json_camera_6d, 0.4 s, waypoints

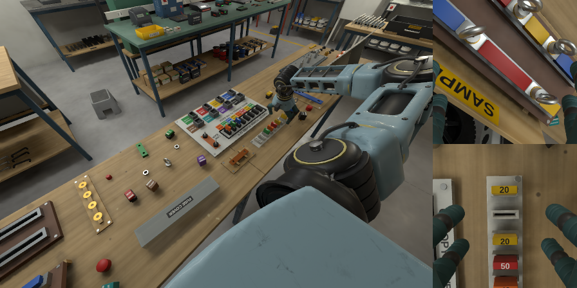R 301 -137 753, 27 38 88, 69 56 -45, 71, tips 19 -43 131, 19 44 131, -19 44 131, -19 -44 131. L -483 349 185, 0 63 77, 4 -77 63, 112, tips 19 66 131, 19 -66 131, -19 -66 131, -19 66 131. Base. Head -45 51. Camera 1448, 0 -63 -78
{"right": {"position": [0.301, -0.137, 0.753], "rotation": [0.671, -0.733, 0.111, 0.691, 0.564, -0.453], "gripper": 0.071, "thumb": [0.019, -0.043, 0.131], "index": [0.019, 0.044, 0.131], "middle": [-0.019, 0.044, 0.131], "ring": [-0.019, -0.044, 0.131]}, "left": {"position": [-0.483, 0.349, 0.185], "rotation": [-0.999, -0.029, 0.026, 0.039, -0.774, 0.632], "gripper": 0.112, "thumb": [0.019, 0.066, 0.131], "index": [0.019, -0.066, 0.131], "middle": [-0.019, -0.066, 0.131], "ring": [-0.019, 0.066, 0.131]}, "base": [0.000, 0.000, 0.000], "head": [-0.780, 0.887]}

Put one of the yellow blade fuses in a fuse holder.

{"right": {"position": [0.300, -0.125, 0.769], "rotation": [0.665, -0.737, 0.115, 0.697, 0.558, -0.450], "gripper": 0.038, "thumb": [0.019, -0.024, 0.131], "index": [0.019, 0.026, 0.131], "middle": [-0.019, 0.026, 0.131], "ring": [-0.019, -0.026, 0.131]}, "left": {"position": [-0.483, 0.349, 0.185], "rotation": [-0.999, -0.029, 0.026, 0.039, -0.774, 0.632], "gripper": 0.112, "thumb": [0.019, 0.066, 0.131], "index": [0.019, -0.066, 0.131], "middle": [-0.019, -0.066, 0.131], "ring": [-0.019, 0.066, 0.131]}, "base": [0.000, 0.000, 0.000], "head": [-0.780, 0.887]}
